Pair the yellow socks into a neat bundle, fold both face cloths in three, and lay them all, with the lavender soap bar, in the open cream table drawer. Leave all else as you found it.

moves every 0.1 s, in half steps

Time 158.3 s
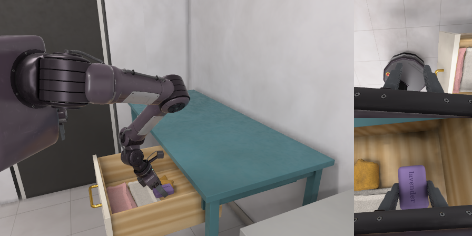C520 R484663474548585519538500407051e495546432 L366616508500600500597500524041e301518488

R539582512e491556481
R541576517e483550488
R538568516e480544494
R532558513e480542491
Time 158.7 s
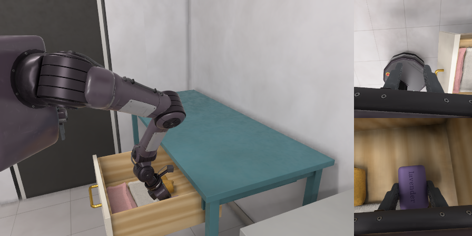C520 R493680477548585520538500408051e492557429 L366616508500600500597500524041e301518488

R527544511e482536492
R520532506500500500522
R508516503
hold
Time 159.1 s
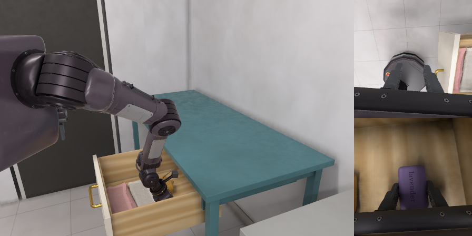C520 R496686479548585520538500408058e488563428 L366616508500600500597500524041e301518488

hold
hold
hold
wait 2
R487476493
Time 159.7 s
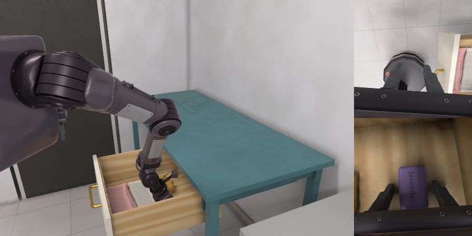C520 R496686479548585520538500408073e489563428 L366616508500600500597500524041e301518488

R473450487
R465436484
R462430481
R464426482
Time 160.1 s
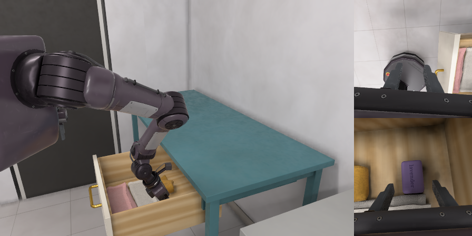C520 R490675476548585520538500408073e495556426 L366616508500600500597500524041e301518488

R466424485e517472498
R471416487e514470500
R476406490e516468499
R489392494e520458498
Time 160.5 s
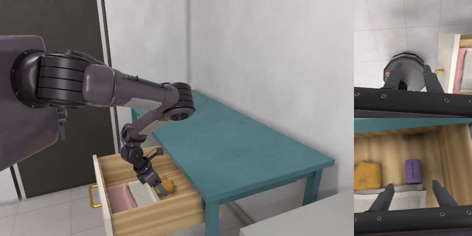C520 R483657473548585520538500408073e500549425 L366616509500600500597500524041e301518488

R497380497500500500500e517430509
R500382497e511406520
R500390497e501402521
R500414497e495418515
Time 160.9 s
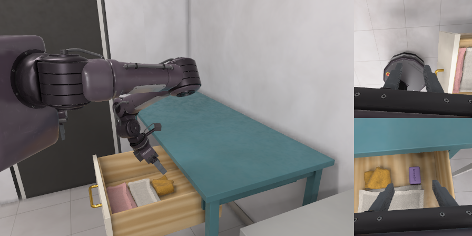C520 R482629473547586521539501408073e503531427 L366616508500600500597500524041e301518488

R502442496e495442513
R502472496e496472510
R501492499e496490507
R501498499e498500504
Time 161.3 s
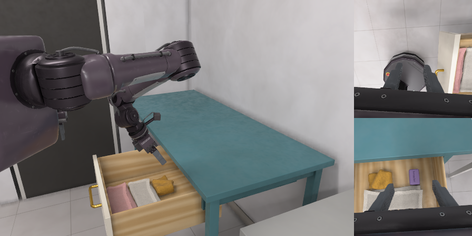C520 R482621473548585520538500408073e502522428 L366616508500600500597500524041e301518488

hold
hold
hold
hold
